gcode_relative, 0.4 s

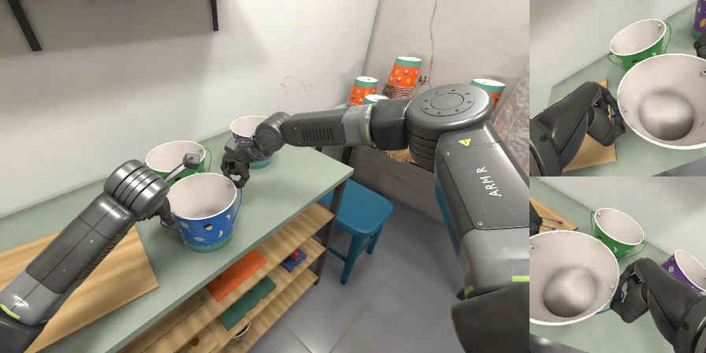R 618 -176 123, -6 20 -98, 95 30 0, 0, tips 18 36 105, 19 56 107, 7 45 62, -10 43 56, -22 42 51. L 557 4 123, 7 -20 -98, -94 -34 0, 0, tips 18 -36 106, 19 -56 108, 7 -46 63, -11 -43 55, -22 -42 51. Base. Camera 91 -36 567, 72 -32 -61, -40 -92 1

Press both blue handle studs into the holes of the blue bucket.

T1 G91 G1 X-2.3 Y7.5 Z1.1 A0.0 B0.0 C0.0 S0.4
T2 G91 G1 X2.5 Y-6.5 Z0.7 A0.0 B0.0 C0.0 S0.5
